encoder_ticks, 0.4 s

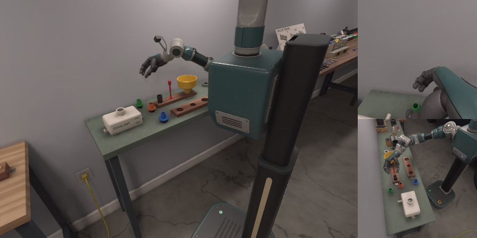R joints 47 44 -32 110 46 -70 81, 627 -125 1032, 29 65 -70, 91 -41 0, 44, tips 15 17 124, 24 75 125, 6 77 125, -10 40 66, -21 39 60. Torso joints 659. Base. Camera -144 574 1389, 53 -66 -54, -80 -59 -6
2587,2550,1685,3299,2567,1257,2975,44,15,17,124,24,75,125,6,77,125,-10,40,66,-21,39,60,659,0,0,2048

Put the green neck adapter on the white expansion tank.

2523,2508,1641,3188,2501,1397,2937,35,15,20,124,24,73,125,6,74,125,-10,41,66,-20,39,60,658,0,0,2048
